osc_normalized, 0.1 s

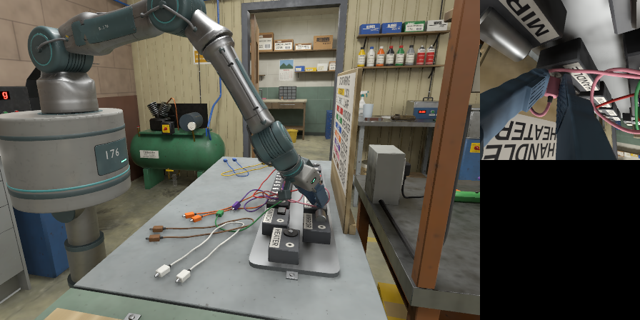R 768 27 925, 43 52 -74, -72 69 6, 16. Base. Camera 735 -749 1237, -22 94 -25, 97 22 -2

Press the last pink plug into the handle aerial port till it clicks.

[0.000, 0.000, -0.009, 0.000, 0.000, 0.000, 0.99, 0.000, 0.000, 0.000]
